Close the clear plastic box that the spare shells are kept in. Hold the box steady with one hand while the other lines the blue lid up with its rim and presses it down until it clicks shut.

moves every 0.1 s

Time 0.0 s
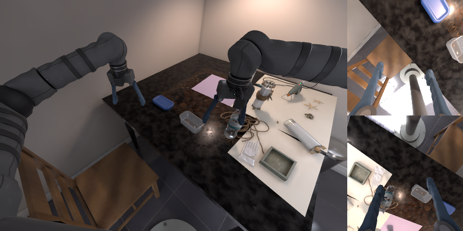C545 R546599338500600500400500507124e618536296 L444608377500600500600500494124e387559318

hold
R494504501500502504500 L503502504501499500500
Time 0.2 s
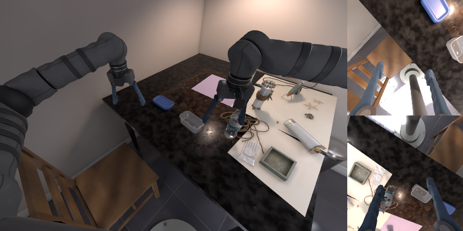C545 R546599338500600500400500507124e618536296 L444608377500600500600500494124e387559318

R485511503499504510500 L507506511503498499500
R472518505498508518500 L514511521507496498500
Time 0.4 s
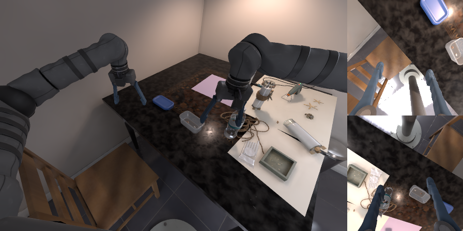C545 R544600338495600500400495509124e618539296 L444609379501600501600499495124e388559318

R461521508497512525500 L520516530511496497500
R456520509496516529500 L524518536514496497500
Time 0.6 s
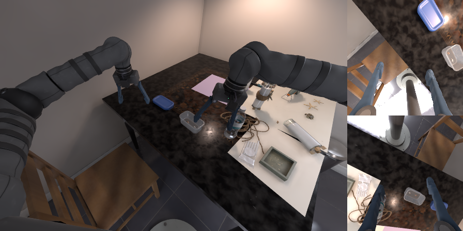C545 R535605340477597498404478518124e620546296 L449612385502600509600498498124e390562319

R456516510494518531500 L526518539515497496500
R460511511493520531500 L526518539516498496500
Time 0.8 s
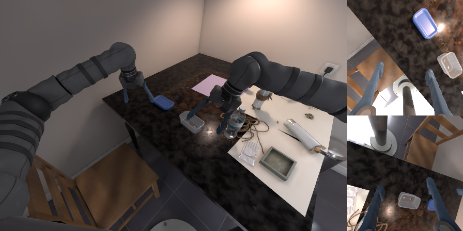C545 R527608342459591498413461530124e621556295 L453615393504598518600496500124e394566321

R464508513493521531500 L526518540517499496500
R470506516492522530500 L526519540518500497500
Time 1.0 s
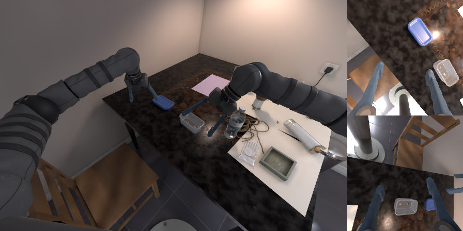C545 R520609344443582500426448543124e622565293 L458619400506596528600493500124e397570322

R475505518490523529500 L526519540518501497500
R482505520489524527500 L525520539517502497500
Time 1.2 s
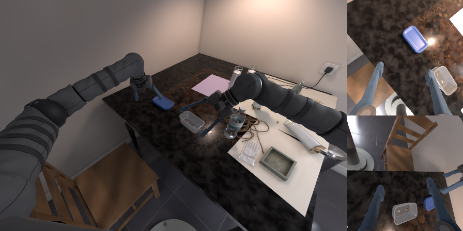C545 R516610347430571504443440556124e623574290 L463622407508592537600492499124e400574323

R487507521488525526500 L525520538517503498500
R493510523487525525500 L525522537517504499500
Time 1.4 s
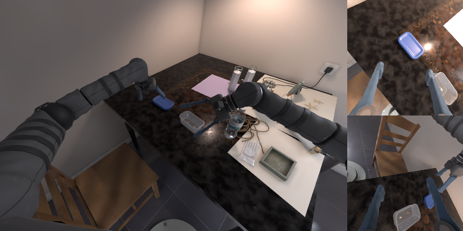C545 R514611351421560511462438568124e624582287 L467626414510588546600491496124e403578323

R499514524486526524500 L525523537517505499500
R506518525485526522500 L524525536516505499500
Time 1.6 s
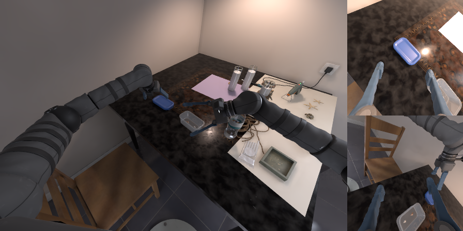C545 R514614356415549519483441579124e624589282 L472630421512584554599491492124e407582324

R512522525484526521500 L524526535515505500460
R518527525484527520500 L524527534515505501460
